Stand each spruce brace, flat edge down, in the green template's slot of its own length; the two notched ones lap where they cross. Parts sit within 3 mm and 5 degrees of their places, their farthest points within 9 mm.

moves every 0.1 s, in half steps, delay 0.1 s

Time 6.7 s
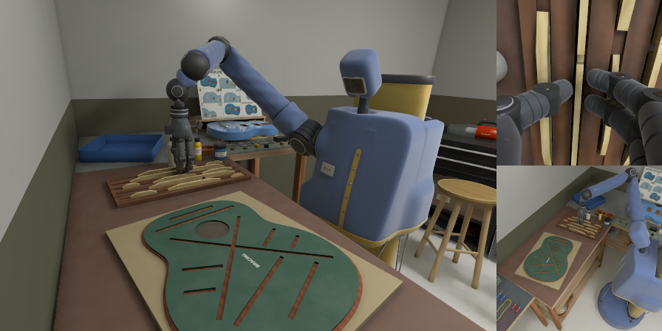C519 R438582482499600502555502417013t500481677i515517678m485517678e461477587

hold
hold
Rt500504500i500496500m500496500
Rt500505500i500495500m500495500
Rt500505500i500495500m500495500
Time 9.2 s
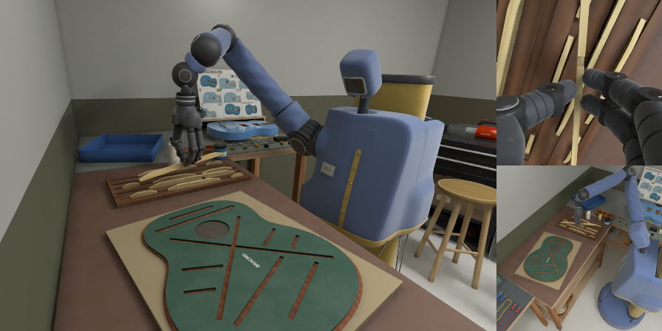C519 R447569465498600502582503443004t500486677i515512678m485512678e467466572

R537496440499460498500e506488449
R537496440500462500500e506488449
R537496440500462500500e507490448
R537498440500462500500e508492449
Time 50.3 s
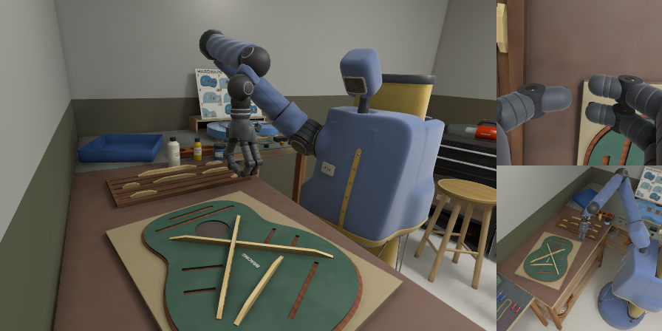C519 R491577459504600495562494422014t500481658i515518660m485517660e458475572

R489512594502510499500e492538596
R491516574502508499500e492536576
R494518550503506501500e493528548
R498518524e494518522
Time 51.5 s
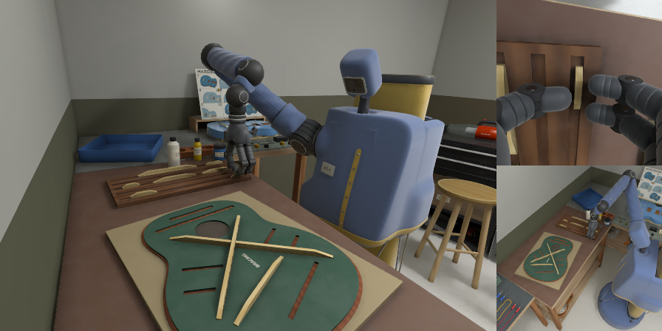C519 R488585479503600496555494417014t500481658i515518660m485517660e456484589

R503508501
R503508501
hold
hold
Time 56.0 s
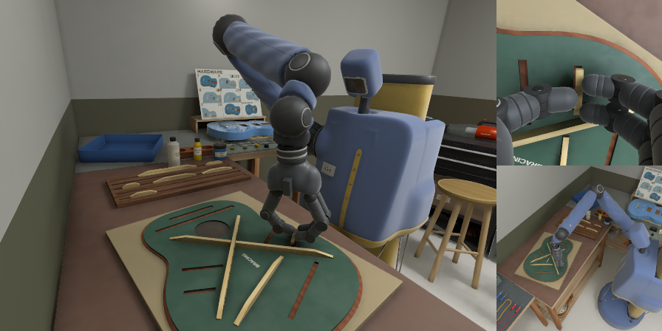C519 R525583381514599503591488461002t500487658i515511660m485511660e482472486

R503498501
hold
R503502501
R502506499500498500500
R502508499
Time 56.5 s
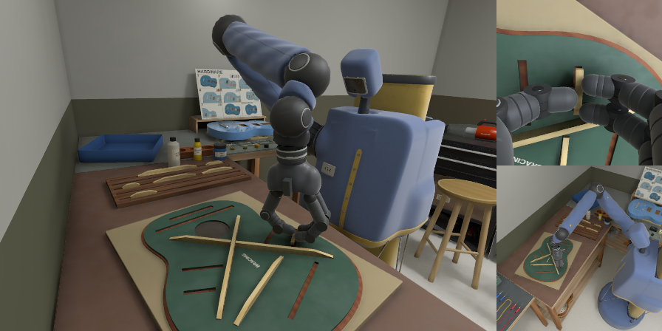C519 R525584381514599502591488461002t500487658i515511660m485511660e482472486

R502508499
R502506499498500501500
R502502499495500503500
R503500501493500504500
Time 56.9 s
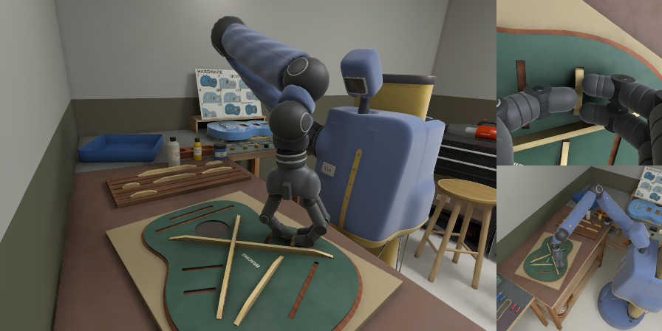C519 R525586380514599502592488462002t500487658i515511660m485511660e481473485

R503500501493500504500
R502500499494500501500
R502500499496500500500
R503500501497500502500
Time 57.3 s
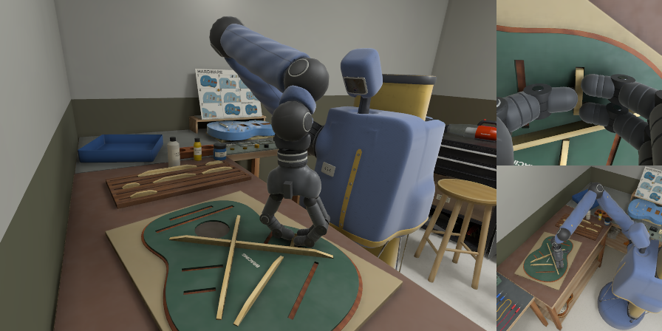C519 R525586380512599497592488462002t500487658i515511660m485511660e479473487

hold
hold
hold
R502498499t500504498i500496498m500496498
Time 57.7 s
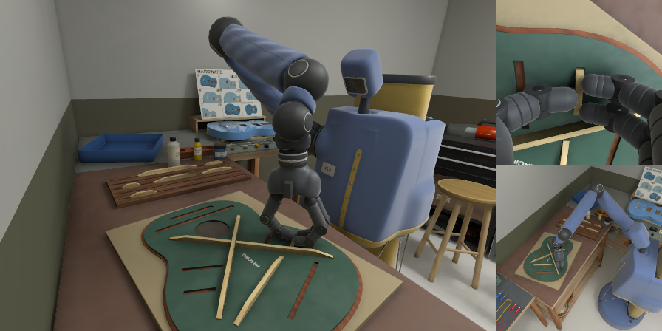C519 R525587380511599496592488463002t500487658i515511660m485511660e479473488

Rt500499500i500499500m500499500
Rt500498500i500501500m500502500
Rt500497500i500503500m500503500
Rt500497500i500504500m500504500
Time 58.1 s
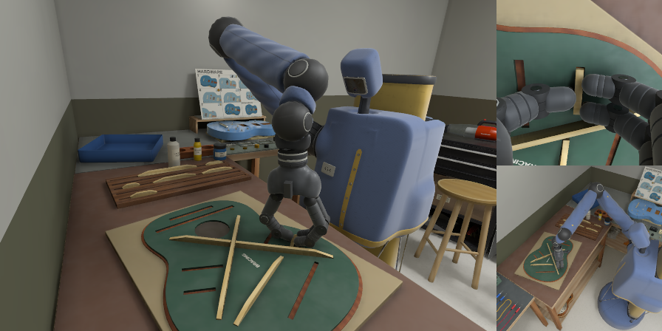C519 R525586380511599496592488463005t500485658i515512660m485512660e479473488

Rt500497500i500504500m500504500
Rt500497500
hold
Rt500498500
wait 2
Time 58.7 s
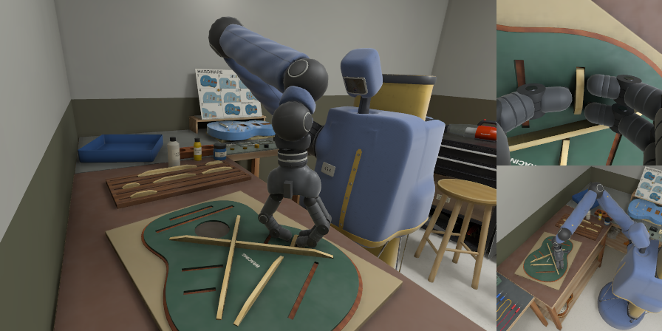C519 R525586380511599496592488463013t500480658i515517660m485517660e479473488

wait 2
R502496499
hold
Rt500501500i500501500
R503492501m500501500
R503484501t500501501
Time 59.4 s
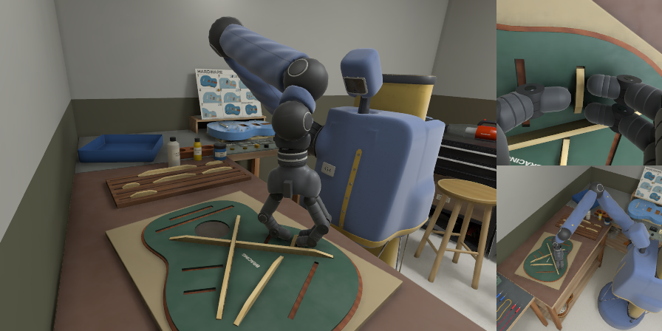C519 R525586380511599496592488463014t500480658i515517660m485517660e479473488

R500474509500502500500
R492464523500504500500
R480462546500506500500e487480551
R467466572501510502500e475480574
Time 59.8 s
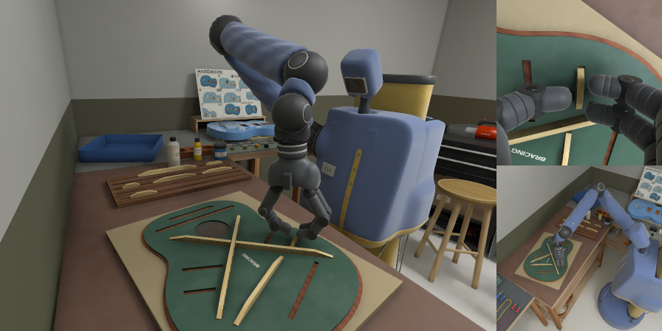C519 R524582382511599495591488461014t500481659i515517660m485517660e479471492

R462476591501512502500e463486585
R457484595503512501500e457494591
R457492595503512501500e459500590
R456496594503512501500e462504591
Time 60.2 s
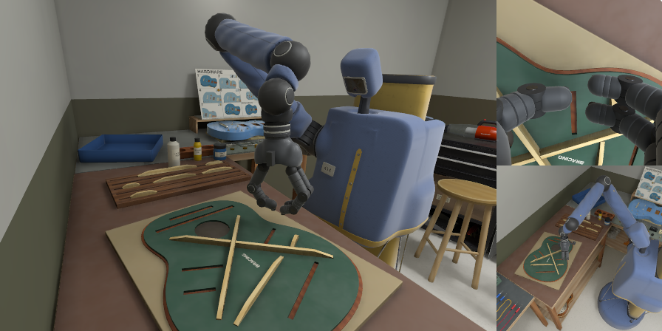C519 R516576400510599494588488454014t500481659i515517660m485517660e472467510

R456498596503512501500e463504592
R456498596503512501500e466506595
R457498595503512501500e471508595
R457500595504512503500e473512595
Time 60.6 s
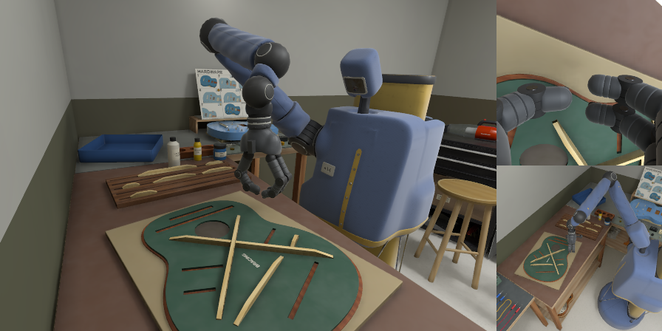C519 R506576420509599494584489447014t500481659i515517660m485517660e465468530

R457498595504514503500e478512595
R456498594503514501500e480514599
R456498594503512501500e484516601
R457498595504512503500e488520601
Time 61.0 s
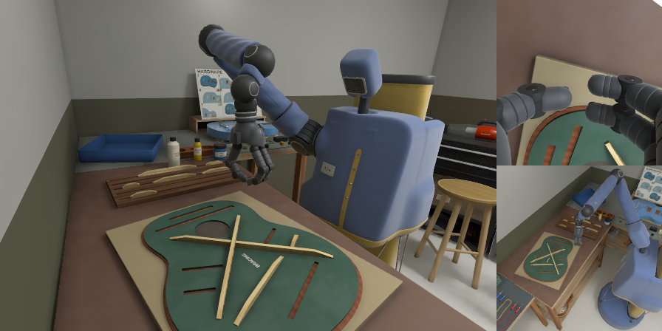C519 R497576440508599494578490439014t500481659i515517660m485517660e460471552

R457498595502512503500e490524600
R457498595504512503500e492526601
R456498594503512501500e497528600
R456498594503514501500e500532601
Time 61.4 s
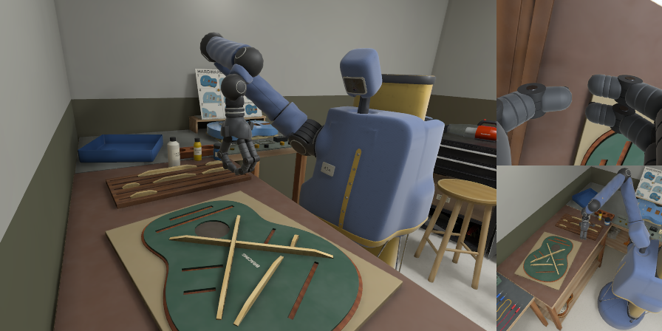C519 R488576461507600494573491432014t500481659i515517660m485517660e458476574

R456496594504512503500e500534598
R457496595504512503500e504538597
R457498595504512503500e506542596
R456500594504514503500e507546595
